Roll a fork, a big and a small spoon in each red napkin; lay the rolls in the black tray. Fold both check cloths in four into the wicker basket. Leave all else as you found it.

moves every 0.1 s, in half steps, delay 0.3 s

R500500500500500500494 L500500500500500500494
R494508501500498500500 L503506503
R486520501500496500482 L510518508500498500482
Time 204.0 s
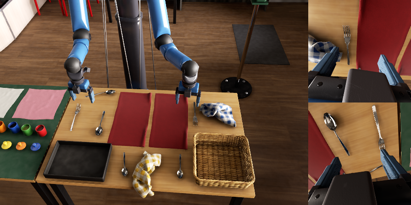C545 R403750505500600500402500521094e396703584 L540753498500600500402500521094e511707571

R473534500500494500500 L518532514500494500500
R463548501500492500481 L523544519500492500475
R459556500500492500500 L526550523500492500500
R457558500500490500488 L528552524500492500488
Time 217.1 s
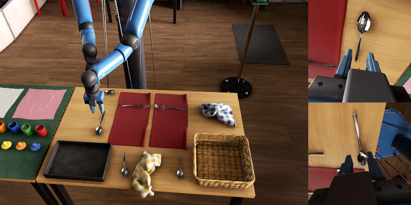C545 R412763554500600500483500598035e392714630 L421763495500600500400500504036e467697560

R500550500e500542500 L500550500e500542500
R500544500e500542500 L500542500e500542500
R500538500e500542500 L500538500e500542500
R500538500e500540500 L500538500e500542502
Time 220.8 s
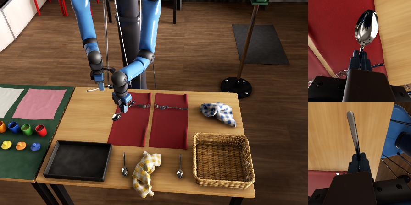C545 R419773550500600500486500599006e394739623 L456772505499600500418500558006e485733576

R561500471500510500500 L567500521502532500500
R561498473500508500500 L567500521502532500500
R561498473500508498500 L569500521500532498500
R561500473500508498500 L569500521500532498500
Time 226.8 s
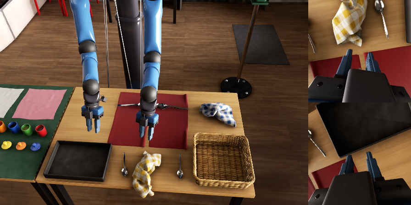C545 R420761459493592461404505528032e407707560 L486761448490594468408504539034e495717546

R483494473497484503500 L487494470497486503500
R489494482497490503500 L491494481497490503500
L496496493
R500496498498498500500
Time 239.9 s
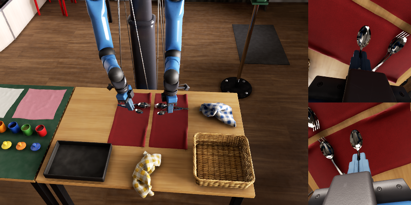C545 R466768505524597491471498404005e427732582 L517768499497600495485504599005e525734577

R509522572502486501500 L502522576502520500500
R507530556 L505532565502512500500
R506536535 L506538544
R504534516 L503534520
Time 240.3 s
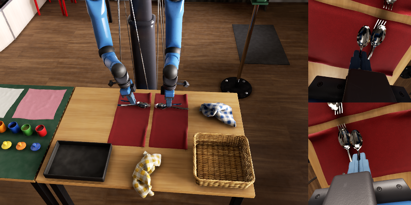C545 R467771522523597498490500401005e424736595 L517772517497600499508501600005e526737593

R500526502 L501528506
R500514498 L500516500
R500504500
hold
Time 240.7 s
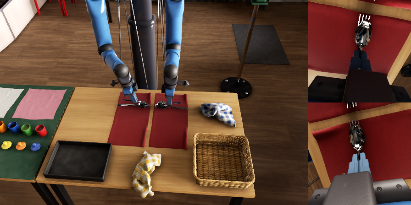C545 R468778527523597498490500400005e423736600 L518778523497600500510500600005e526737600

hold
R500500500500500500510 L500500500500500500510
R500500500500500500508 L500500500500500500508
hold
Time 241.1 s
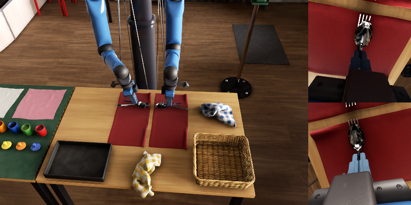C545 R468779527523597498490500400005e422736600 L518780523497600500510500600005e527737601

hold
hold
hold
hold
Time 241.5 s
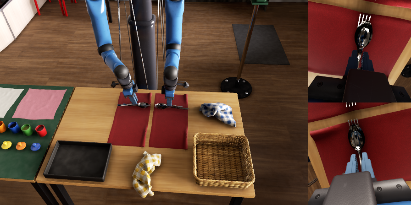C545 R468779527523597498490500400013e422736600 L518780523497600500510500600013e527737601

hold
hold
hold
R500494500500500500505 L500492500500500500507
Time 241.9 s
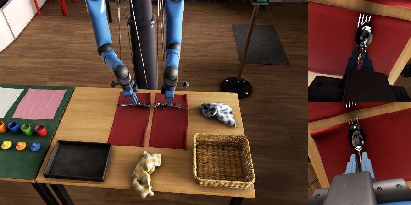C545 R468779527523597498490500400013e422736600 L518780523497600500510500600013e527737601

R500486500500500500514 L500482500500500500517
R500474500 L500466500
R498466500500500500513 L495456503500500500521
R491466506500500502500 L480464511
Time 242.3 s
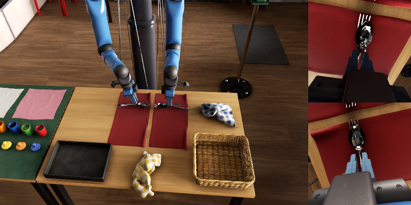C545 R468778527523597498490500400020e423736600 L518778523497600500510500600013e526737600

R485470514501500506503 L466480522500500500510
R476482520500500510500 L459492528
R469492526501500512500 L456500529
R468500528501500512500 L456504529501500498500
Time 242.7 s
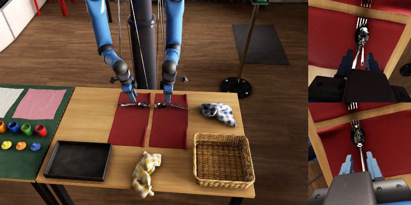C545 R466771528522598498490500400036e423736600 L514771525497600500510501600035e527737601

R468502528501500512504 L456504529501500498503
R467504526501500512500 L455504527
R467504526501498512500 L457504527
R468506530503498512500 L457504527500500500500
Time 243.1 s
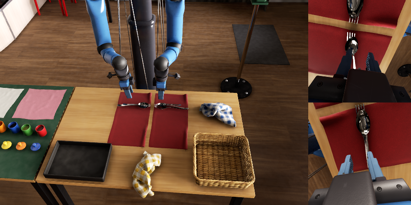C545 R459770535512599499490500401040e421737605 L504771532499600500510500600038e528736604

R470508530502500510500 L455504527500500500503
R476514530500500508500 L456504529500500500500
R483520531500500508503 L458506529
R489526529 L459514528500500500500
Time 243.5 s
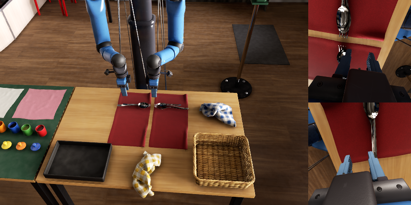C545 R453771541504600500491501400040e418737610 L494772538499600500510500600041e531736606

R496528526500500502500 L465524527
R499526523 L480530521
R502522518 L494530516
R501518514 L498524511
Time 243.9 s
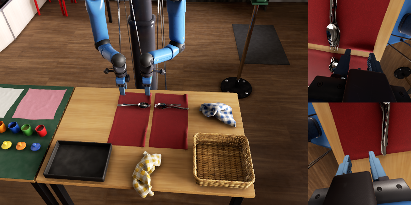C545 R450776547500600500491500400043e415736615 L486775544500600500510500600041e532736606

R500510508 L499518506
R501504504
hold
R500500500
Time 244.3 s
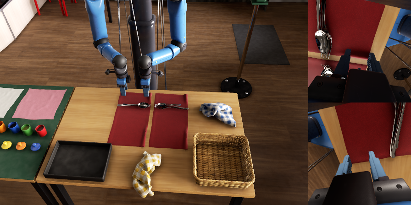C545 R450781551500600500491500400043e413736620 L484781548500600500510500600041e535736608

L500500500
R500500500
R500506500 L498506500
R500514500 L498512500
R500520500 L498518500
R500522500 L498518500
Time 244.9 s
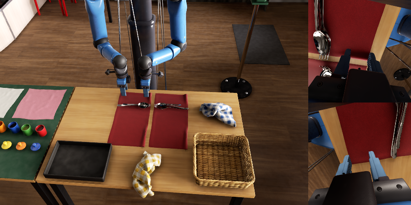C545 R450781551500600500491500400043e412736620 L484781548500600500510500600041e535736608

R500516500 L498514500
R500510500 L500510500
R500506500
R500502500
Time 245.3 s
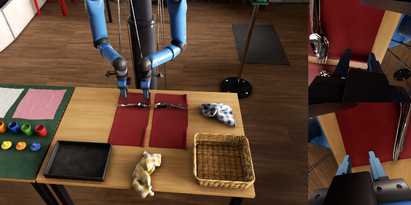C545 R450786551500600500491500400043e412736620 L484785548500600500510500600041e535736608

L500500500
hold
hold
R500502500 L500502500
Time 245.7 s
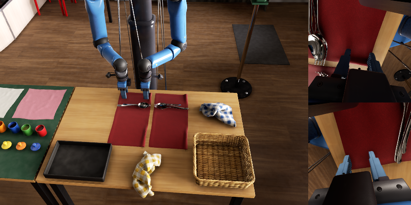C545 R450787551500600500491500400043e412736620 L484786548500600500510500600041e535735608

R500504500 L500504500
R500504500 L500504500
R500504500 L500504500
R500504500500500500497 L500506500
R500506500500500500494 L500506500500500500495
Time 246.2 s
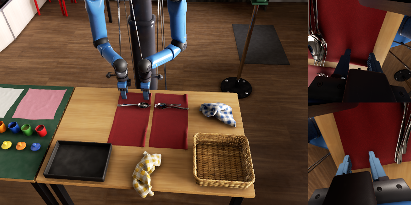C545 R450787551500600500491500400043e412736620 L484787548500600500510500600041e535735609

R500506498 L500508498
R499506496500500500490 L499508496500500500490
R499506494 L499506494
R498506492500500500490 L500506492500500500493
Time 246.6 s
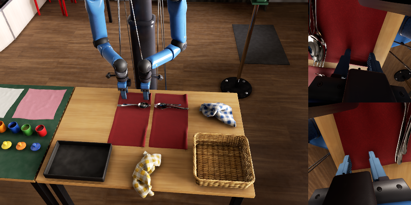C545 R450787551500600500491500400038e412735620 L484788548500600500510500600041e535735608

R500504492 L500504492
R499504494500500500495 L501504494500500500493
R499504494 L501506494
R499504494498502500494 L501506494498500500494
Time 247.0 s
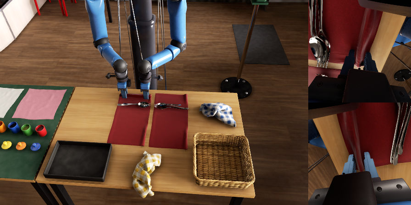C545 R450787550500600501491501400023e413736619 L484788546500600500510500600025e534736608

R498504492 L501504494
R498504492500500502496 L501506494500500500496
R500504492 L500506492
R500504492500500500495 L500506492
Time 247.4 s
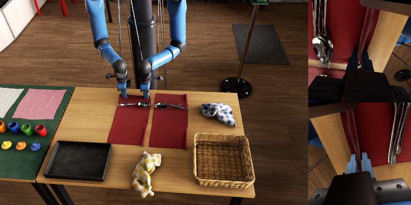C545 R450787549500600500490500400012e413736619 L484787546499600500510500600013e534736607

R498506492 L500506492
R499506494
L499506496
hold
